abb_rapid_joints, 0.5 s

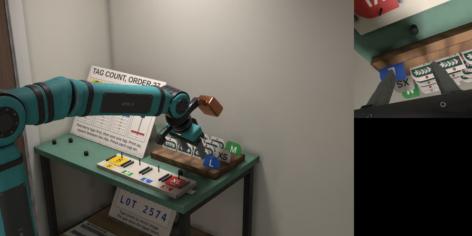R joints -3 -8 114 5 46 -3, 667 48 75, 46 9 -88, -9 99 5, 67. Camera -355 -1072 786, 60 71 -37, 76 -65 -2
MoveAbsJ [-3.3,-7.9,114.2,4.7,45.9,-3.4], vmax, fine, tool0;
g_MoveTo 66.8;

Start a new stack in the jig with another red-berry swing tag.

MoveAbsJ [-4.7,-8.2,119.3,13.0,18.8,-15.2], vmax, fine, tool0;
